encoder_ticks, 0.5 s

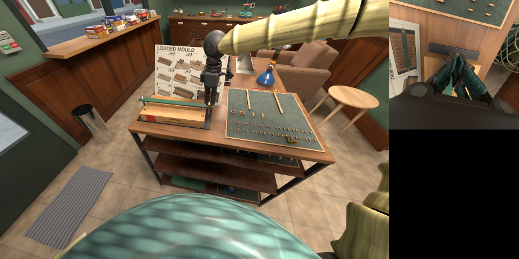R joints 128 25 62 108 121 72 -13, 660 4 120, 1 0 -100, -99 15 -1, 4. Torso joints 505. Camera 128 10 492, 66 9 -74, 13 -99 0
3508,2335,2748,3272,3421,2871,1905,4,505

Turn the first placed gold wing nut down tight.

3592,2283,2640,3274,3508,2786,2480,0,506
